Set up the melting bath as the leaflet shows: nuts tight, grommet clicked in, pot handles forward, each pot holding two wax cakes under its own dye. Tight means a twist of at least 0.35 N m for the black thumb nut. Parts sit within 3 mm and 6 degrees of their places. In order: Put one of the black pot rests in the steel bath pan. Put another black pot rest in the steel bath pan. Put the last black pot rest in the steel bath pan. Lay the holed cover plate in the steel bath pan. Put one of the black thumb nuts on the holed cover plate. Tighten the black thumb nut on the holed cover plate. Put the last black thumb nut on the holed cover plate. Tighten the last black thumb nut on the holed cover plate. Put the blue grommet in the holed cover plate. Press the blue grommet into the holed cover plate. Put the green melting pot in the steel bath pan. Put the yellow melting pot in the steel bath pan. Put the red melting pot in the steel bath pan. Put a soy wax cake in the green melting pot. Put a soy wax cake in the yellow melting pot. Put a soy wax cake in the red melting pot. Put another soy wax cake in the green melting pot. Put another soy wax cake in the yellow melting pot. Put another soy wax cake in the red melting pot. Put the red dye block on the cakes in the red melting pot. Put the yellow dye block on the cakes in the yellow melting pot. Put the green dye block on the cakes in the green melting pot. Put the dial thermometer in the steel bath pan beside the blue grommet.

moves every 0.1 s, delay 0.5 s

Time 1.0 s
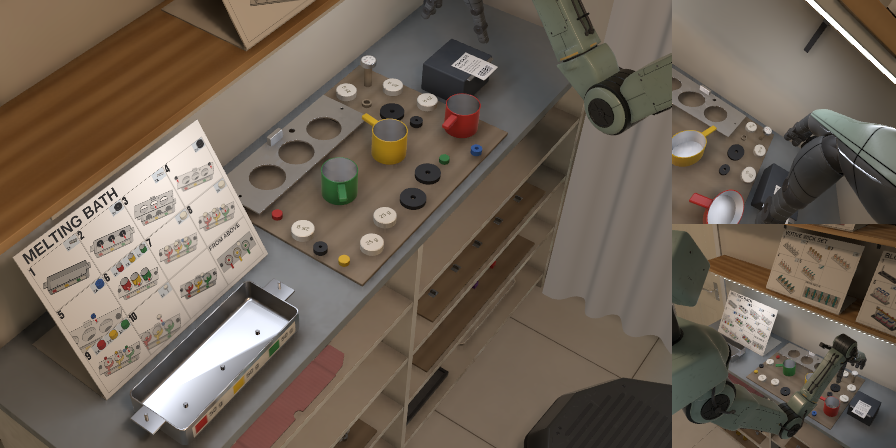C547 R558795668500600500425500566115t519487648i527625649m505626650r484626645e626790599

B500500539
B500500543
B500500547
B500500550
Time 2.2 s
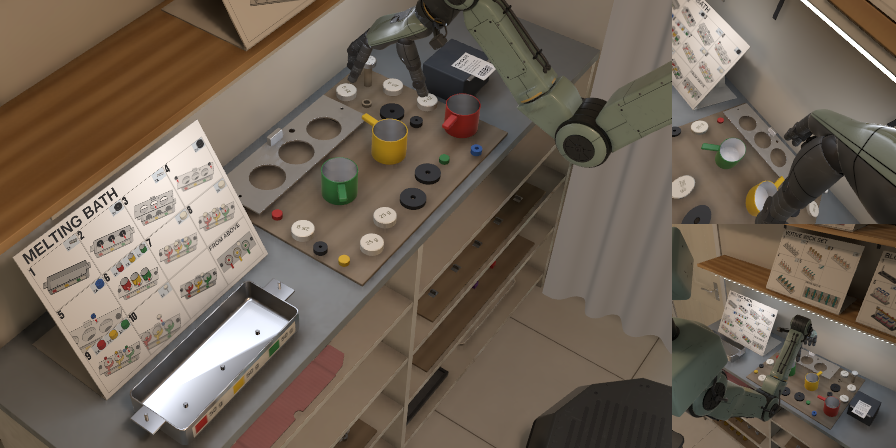C547 R520795619500600500407500536115t519487648i527625649m505626650r484626645e608790577

B500500569
R500500500 B500500570
B500500571
B500500571
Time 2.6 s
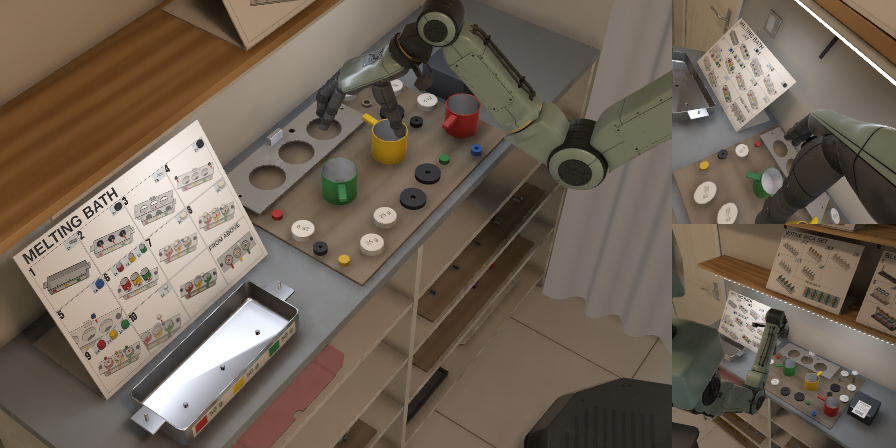C547 R508795586500600500402500518115t519487648i527625649m505626650r484626645e602790562

B500500571
B500500569
B500500569
B500500568
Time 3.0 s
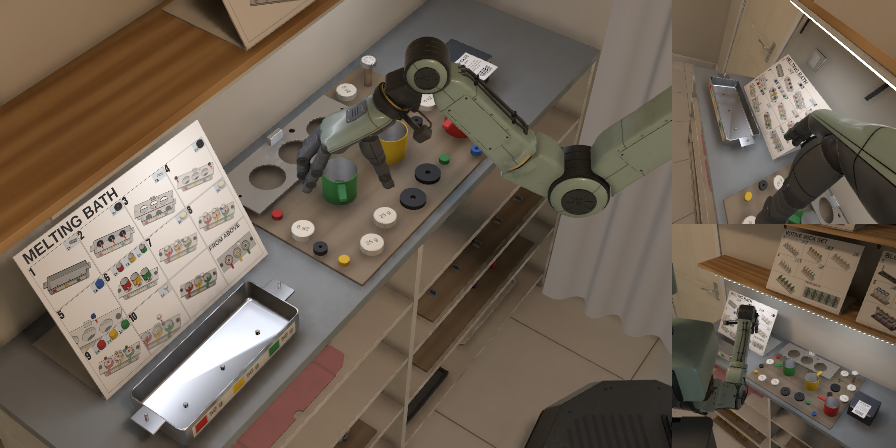C547 R501795549500600500400500496115t519487648i527625649m505626650r484626645e598790545

B500500567
B500500565
B500500563
B500500561
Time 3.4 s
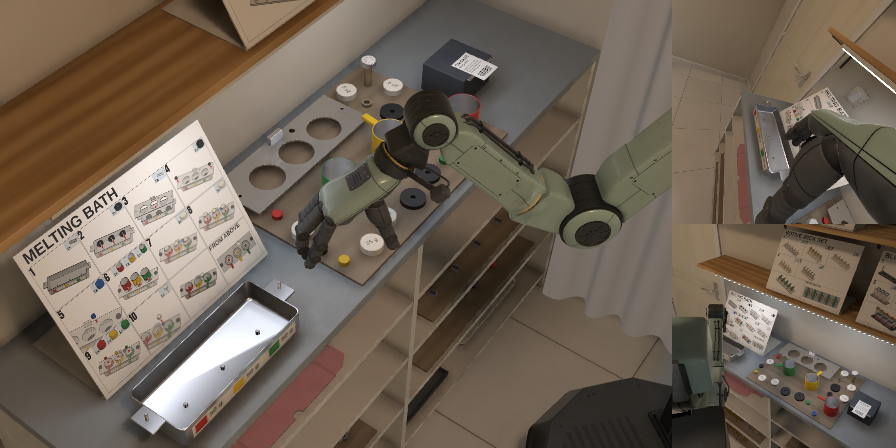C547 R503795510500600500403500475115t519487648i527625649m505626650r484626645e598790527

B500500559
B500500556
B500500553
R500500501 B500500550
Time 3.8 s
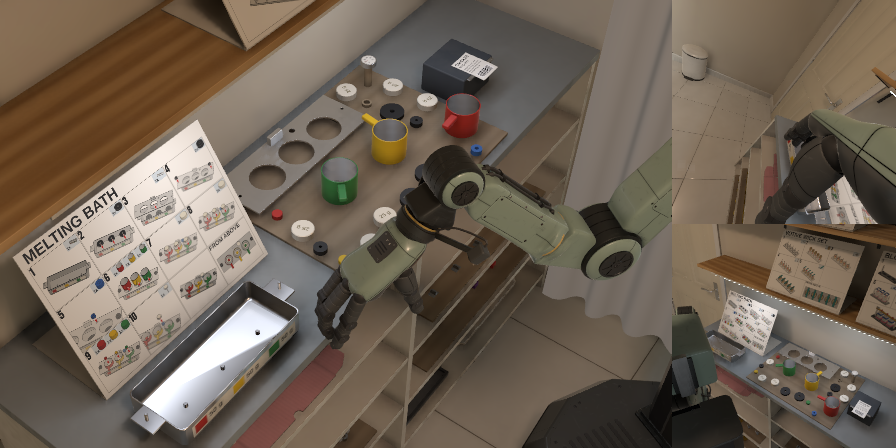C547 R512795474500600500410500456115t519487648i527625649m505626650r484626645e602790511

B500500546
B500500543
B500500539
B500500535
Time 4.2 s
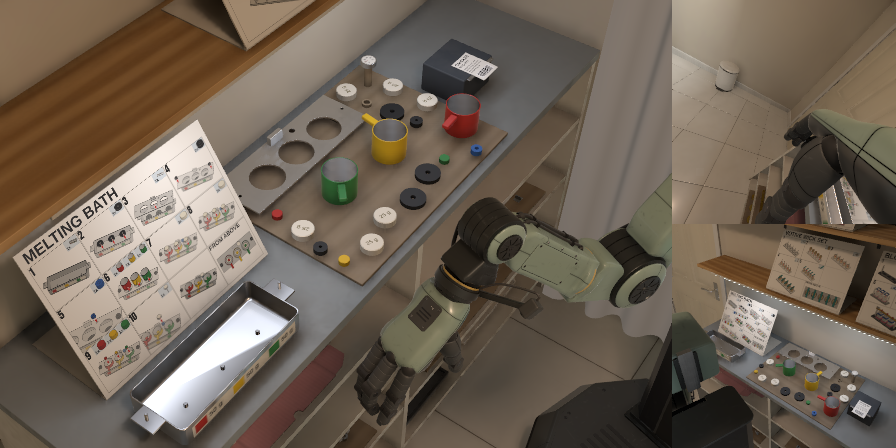C547 R526795445500600500420500440115t519487648i527625649m505626650r484626645e608790497

R499500500 B500500531
B500500527
B500500522
B500500517
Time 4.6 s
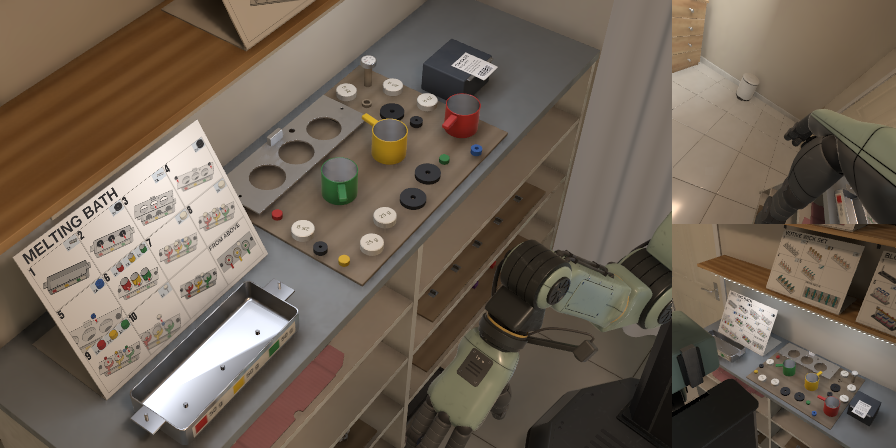C547 R541795424500600500429500429115t519487648i527625649m505626650r484626645e615790488

R499500502 B500500513
B500500509
hold
B501500499
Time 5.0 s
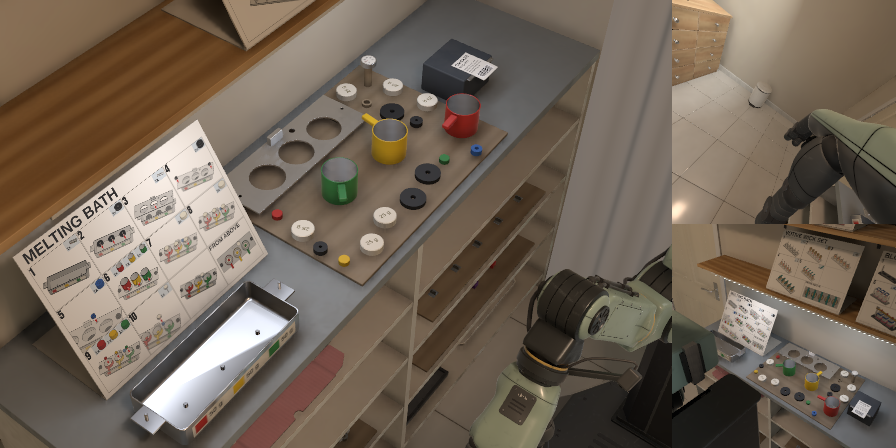C547 R553795411500600500437500423115t519487648i527625649m505626650r484626645e620790481

B503500492
R500500499 B506500485
B509500477
R498500500 B512500471
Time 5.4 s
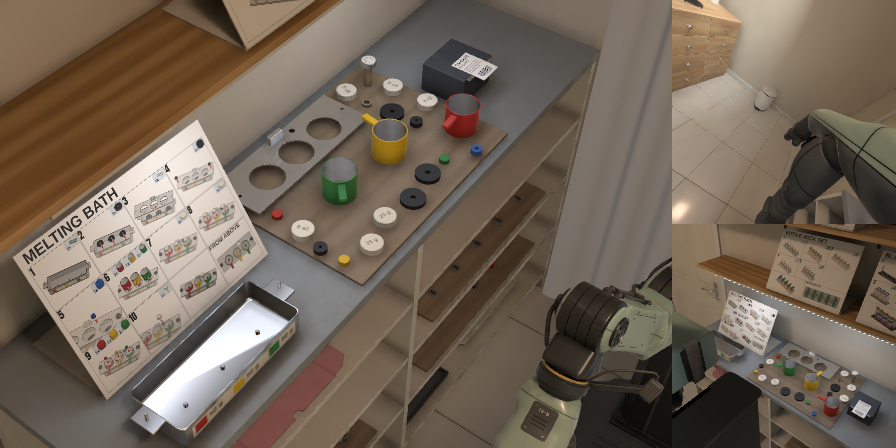C547 R558795406500600500440500420115t519487648i527625649m505626650r484626645e622790479

B515500464
B518499458
B520499453
B522499449
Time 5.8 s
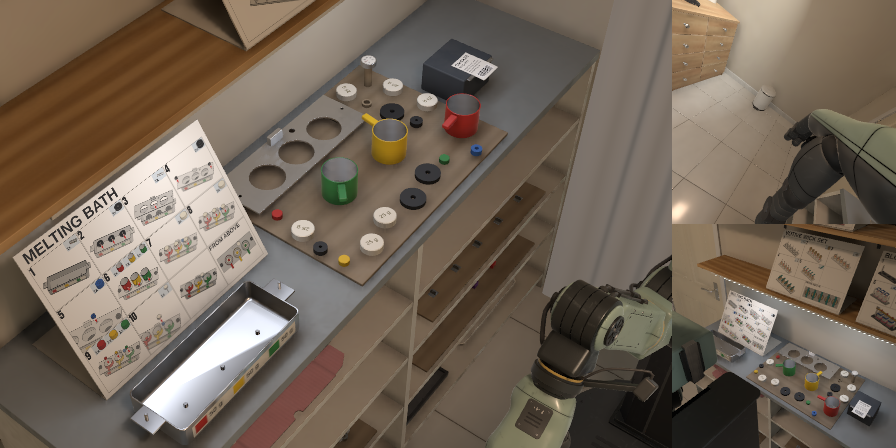C547 R555795408500600500438500421115t519487648i527625649m505626650r484626645e620790479

B523499445
R499500501 B525499440
B527498437
B528498435
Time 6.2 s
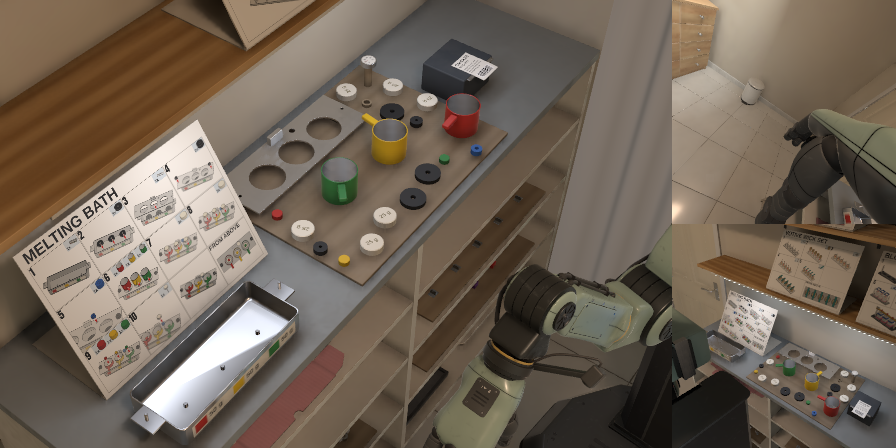C547 R537795417500600500430500428115t519487648i527625649m505626650r484626645e610790481

B528498435
B529498434
B529498433
B528498434
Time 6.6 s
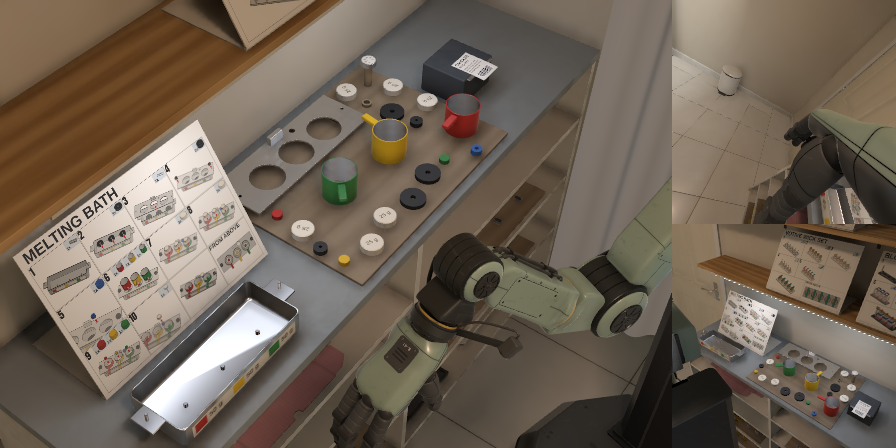C547 R512795435500600500419500441115t519487648i527625649m505626650r484626645e595790486

B527498435
B527498437
B526498440
B524498444
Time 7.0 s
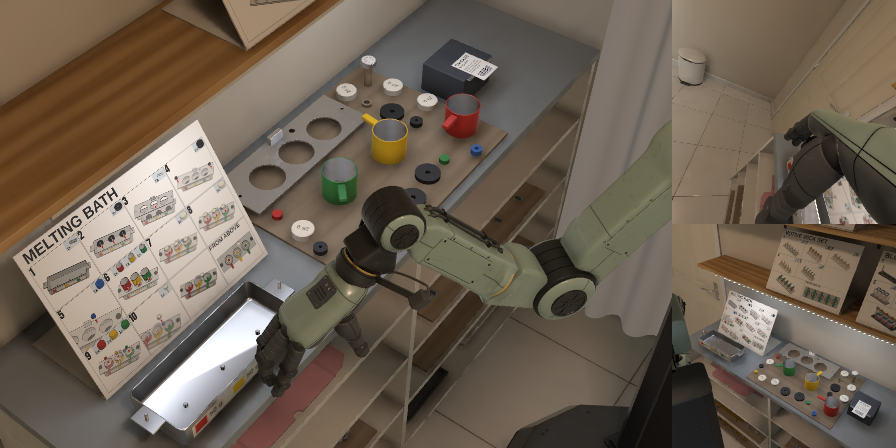C547 R486795462500600500409500459115t519487648i527625649m505626650r484626645e578790495

B522499448
B521499453
B519499457
R501500499 B516499462
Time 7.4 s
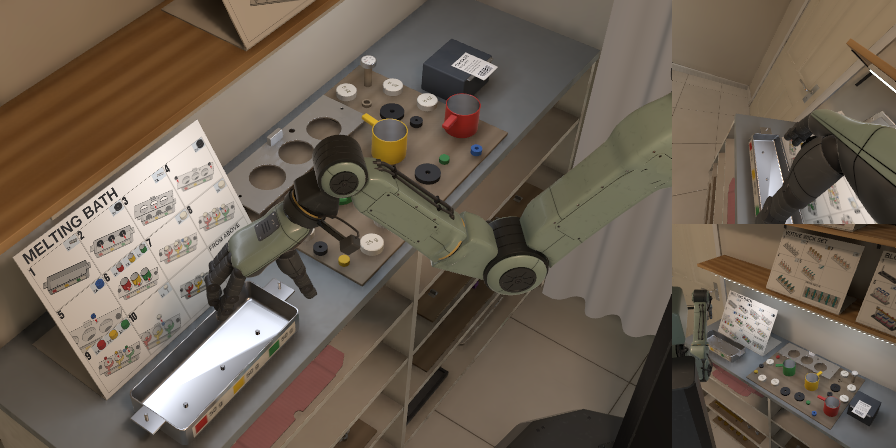C547 R467795493500600500403500478115t519487648i527625649m505626650r484626645e563790507

B513499469
B510499476
R501499499 B507499482
R500499498 B504499489
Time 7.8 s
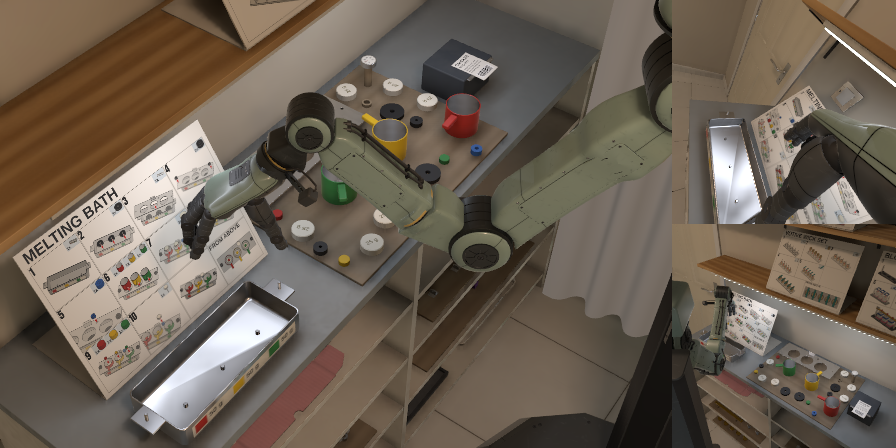C547 R456795521500600500400500494115t519487648i527625649m505626650r484626645e553790519

hold
hold
hold
hold
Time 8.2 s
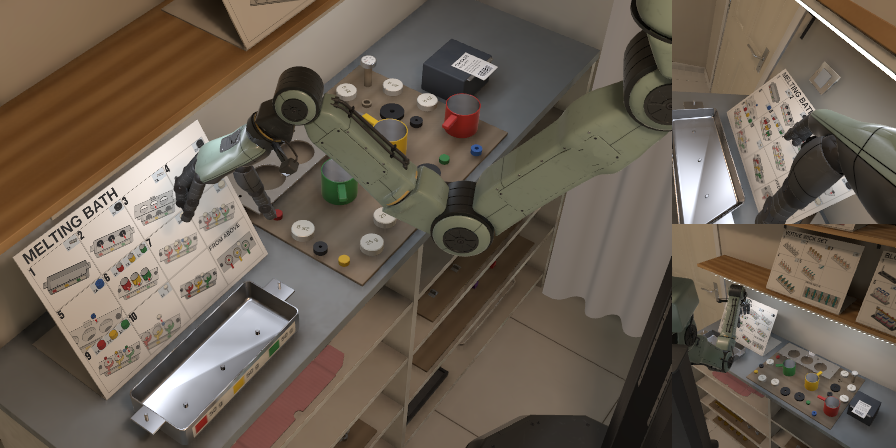C547 R451795538500600500400500504115t519487648i527625649m505626650r484626645e548790527

hold
hold
hold
B500500500
